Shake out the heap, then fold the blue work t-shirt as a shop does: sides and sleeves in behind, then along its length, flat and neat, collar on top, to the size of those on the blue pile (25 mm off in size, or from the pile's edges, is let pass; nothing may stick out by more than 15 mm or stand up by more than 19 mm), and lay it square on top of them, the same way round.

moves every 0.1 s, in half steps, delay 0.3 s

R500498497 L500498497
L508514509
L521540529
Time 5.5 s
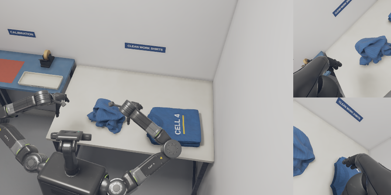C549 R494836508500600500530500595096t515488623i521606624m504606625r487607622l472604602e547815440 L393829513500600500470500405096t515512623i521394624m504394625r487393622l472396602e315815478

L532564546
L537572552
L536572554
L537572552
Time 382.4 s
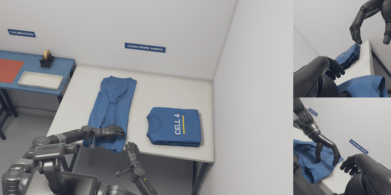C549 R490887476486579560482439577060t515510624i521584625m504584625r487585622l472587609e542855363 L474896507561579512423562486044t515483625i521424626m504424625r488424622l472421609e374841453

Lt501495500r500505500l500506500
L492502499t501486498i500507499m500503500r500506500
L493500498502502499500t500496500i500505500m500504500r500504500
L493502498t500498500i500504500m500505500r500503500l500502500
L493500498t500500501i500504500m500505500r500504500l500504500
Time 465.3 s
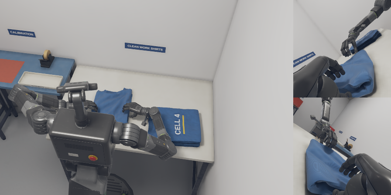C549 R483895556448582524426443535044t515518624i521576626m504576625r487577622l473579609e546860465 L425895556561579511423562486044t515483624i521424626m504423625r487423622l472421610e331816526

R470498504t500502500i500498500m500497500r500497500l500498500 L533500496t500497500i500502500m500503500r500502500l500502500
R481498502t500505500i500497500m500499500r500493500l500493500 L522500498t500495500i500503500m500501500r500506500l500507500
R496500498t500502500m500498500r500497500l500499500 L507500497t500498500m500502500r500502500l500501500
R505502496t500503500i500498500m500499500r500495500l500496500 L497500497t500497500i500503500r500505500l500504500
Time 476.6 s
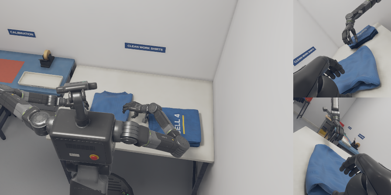C549 R486881545461591516416458533050t515515624i521579625m504579625r487580622l472582610e562845462 L409881550545588512415547478050t515486625i521421625m504421626r487420622l472418609e316801512

hold
hold
hold
hold
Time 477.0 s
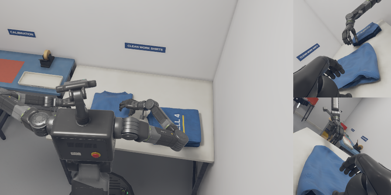C549 R481881549460591514414458529050t515515624i521579625m504579625r487580622l472582610e561845471 L404881551545588514416547474050t515486625i521421625m504421626r487420622l472418609e313801506

R500498503498502501500 L500498503498498501500t500499500i500501500m500501500r500501500l500501500
R500496510492512499500 L503496510493488501500t501500500i500499500m500499500r500499500l500499500
R502492519486526499500t500499500i500501500r500501500 L508492519486476501500t500501500l500499500
R503490526480534498500 L510492525480470504500t500501500i500499500r500499500
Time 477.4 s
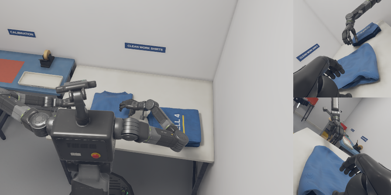C549 R482881548460591514414458529050t515515624i521579625m504579625r487580622l472582610e561845471 L405881550545588514416547474050t515486625i521421625m504421626r487420622l472418609e313801506

R503490526480534498500m500501500l500501500 L510490528480468504500
R501492527479534499500 L510490528480468504500
R501490527479536499500i500501500 L510490525480468504500t500501500
R501492527479536499500 L509490526480468504500
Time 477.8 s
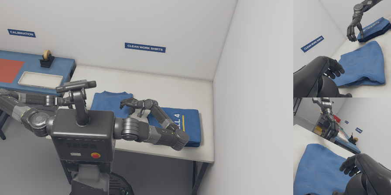C549 R482880552463592511420462547051t515514624i521580625m504579625r487580622l472582610e562843472 L406880554541590511420542457051t515486625i521420625m504420626r487419622l472417609e313802506

R503490526480534498500t500499500r500501500l500501500 L509490526478466502500i500499500m500499500r500499500l500499500
R503492526480534498500 L509492526478466502500
R503490526479536499500m500501500 L509490526480468504500t500501500
R503490526479536499500 L510490528480468504500
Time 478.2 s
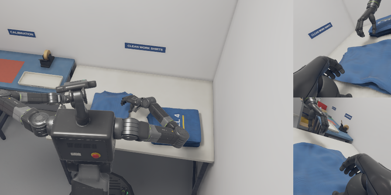C549 R483879557466594507433471568052t515514624i521580625m504580625r487580622l472583610e562842475 L408879559537593507431533436051t515487625i521420625m504420626r487419622l472417609e314805506

R503490529479536499500t500499500i500501500r500501500 L510490528480468504500i500499500
R503490529480536498500 L510492528480468504500
R503492526480536498500 L507490528480468504500m500499500r500499500l500499500
R503492526480534498500 L507490528480468504500
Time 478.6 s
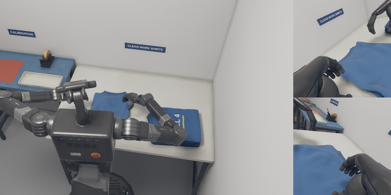C549 R483877562467594501451482585053t515513624i521581625m504581625r487581622l472584610e560843479 L409877564534594502446521418053t515487625i521419625m504419626r487419622l472416609e315809507

R503492526479534499500m500501500l500501500 L509490526480468504500t500501500
R503490526479534499500 L511492527480468504500
R503490526477536498500t500499500i500501500r500501500 L510490528480466504500i500499500r500499500
R503492526479536496500 L509490526478468505500
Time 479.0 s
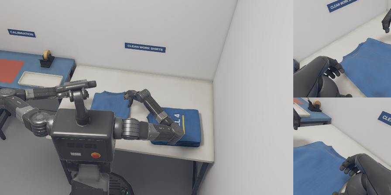C549 R484876567468595496472494596054t515512624i521581625m504581625r487582622l472584610e556846485 L411876569533594495464508407054t515487625i521419625m504418626r487418622l472415609e319811512

R503492526480534498500 L509492526480468504500
R504500527480534498500 L510500528480468504500e539490538
R504508530479534499500 L511508532480466504500
R504516533477536498500 L511514535478466505500
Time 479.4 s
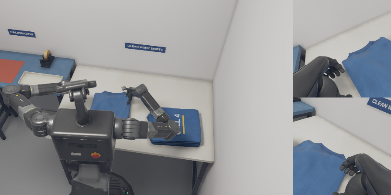C549 R485875572467594490495509599055t515512624i521582625m504582625r487583622l472585610e550848492 L413875574532594489485493401055t515488625i521418625m504418626r487417622l472415609e324810518

R504516533479536499500 L511518532478468505500
R505516532480536498500 L510516531478468505500
R504514530480534498500 L508514532480468504500
R504514530479534496500 L509514534480466504500
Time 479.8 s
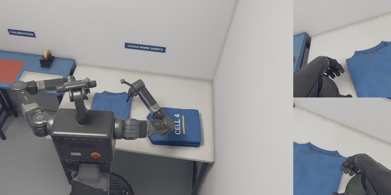C549 R485877578465592484518523596055t515512624i521582625m504582625r487583622l472585610e544849500 L415877581533593483508479403055t515488625i521418625m504418626r487417622l472415609e332809525

R504514530479534496500 L511516532480468504500
R505516532479536496500 L511516532480468504500
R505516532480536498500 L510516531480468504500
R505516532479536499500 L509514534480466504500
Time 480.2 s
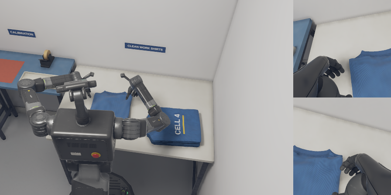C549 R486880584462590480539535585055t515512624i521582625m504582625r487583622l472585610e537849507 L417880587535591477529466410055t515488625i521418625m504418626r487417622l472415609e341811531

R504516530479536499500 L511514532478466505500
R505514532480536498500 L509514534480468504500
R505514532480536498500 L510516531480468504500
R505514532479534496500 L508516532481466505500
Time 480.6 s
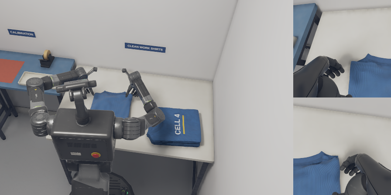C549 R487884591457587477558546567055t515512624i521582625m504582625r487583622l472585610e529848514 L419883593538588472548455425055t515488625i521418625m504418626r487417622l472415609e352813536

R504514527480532498500 L508516529481468505500
R503508516487522497500 L505508519487478503500
R502504506 L502502506
R499498498500502500500
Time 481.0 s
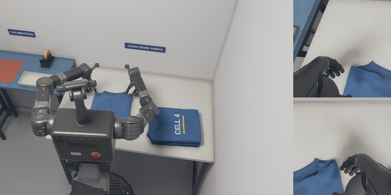C549 R488887597453585475572553545055t515512624i521582625m504582625r487583622l472585610e520844522 L421887600542585468564447444055t515488625i521418625m504418626r487417622l472415609e365815540

hold
hold
hold
hold
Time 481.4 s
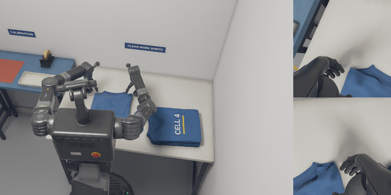C549 R488888599451584475575555537055t515512624i521582625m504582625r487583622l472585610e516841525 L422888601544584468568445451055t515488625i521418625m504418626r487417622l472415609e372816541

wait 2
R512518496 L498520488e499506498
R522540495 L496542483e496516495
R521546494 L496548483
R507534497502500499500 L498534491
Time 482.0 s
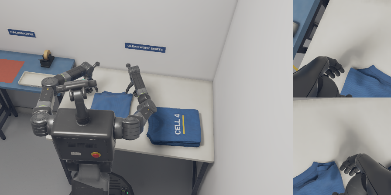C549 R488888599451584475575555538055t515512624i521582625m504582625r487583622l472585610e516841525 L422888602544584468568446450055t515488625i521418625m504418626r487417622l472415609e372816541

R500526497 L500526497
R497522497 L500522497500502500500
R492512499 L507514497
R483504498 L514504499
